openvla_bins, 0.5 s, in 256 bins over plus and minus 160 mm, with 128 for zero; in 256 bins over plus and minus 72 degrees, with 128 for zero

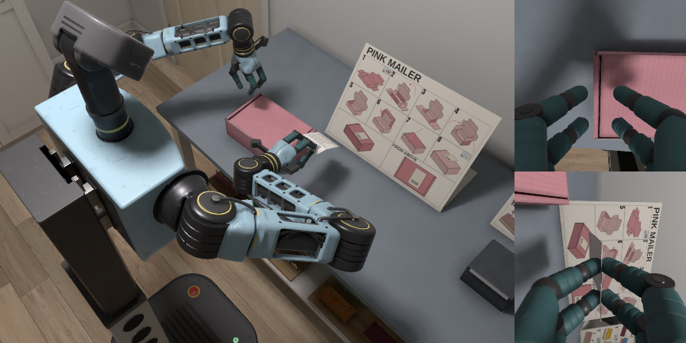R 128 -68 1293, 68 -36 64, 18 -76 -62, 0, tips 18 -5 130, 19 7 131, -19 6 130, -19 -6 130. L -24 -260 1487, 9 55 83, 72 54 -44, 24, tips 19 20 131, 19 -20 131, -19 -20 131, -19 20 131. Base. Camera 1981, -4 -60 -80

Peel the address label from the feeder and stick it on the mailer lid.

75 76 179 126 126 128 0 128 128 128 128 128 128 128 128 128 128 128 128 128 128 128 128 128 128 54 128 128 128 128 128 128 128 128 128 128 128 128 128 128 128
